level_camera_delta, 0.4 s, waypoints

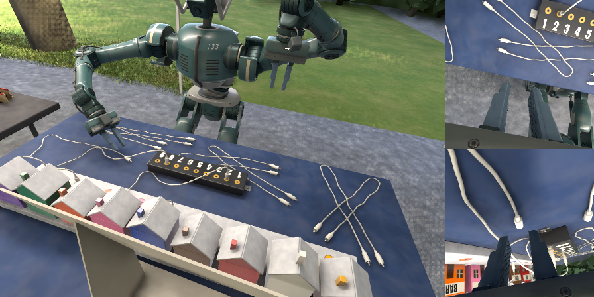R -350 546 685, 59 70 -41, 57 0 82, 24. L 182 259 652, 0 100 0, -96 0 29, 23. Base. Camera 597, 4 62 79, 100 -7 0

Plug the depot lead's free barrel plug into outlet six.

R527519481500507500500 L500500500500500500500 B500500500
